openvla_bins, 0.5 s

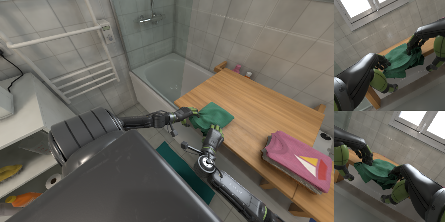R 220 120 623, 19 3 98, 53 -84 -8, 62, tips 15 8 124, 21 86 125, 4 85 125, -13 86 122, -28 88 109. L 150 55 673, 59 40 70, -67 73 15, 62, tips 15 -8 125, 21 -85 126, 4 -85 125, -13 -86 122, -28 -88 109. Base. Head 45 52. Camera 1327, 0 -61 -79

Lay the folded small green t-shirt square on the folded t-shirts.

130 129 131 147 144 115 161 128 128 128 128 128 128 128 128 128 128 128 128 128 128 128 130 129 131 146 144 114 160 128 127 128 128 128 128 127 127 128 128 128 128 128 129 128 128 128 128 128 128
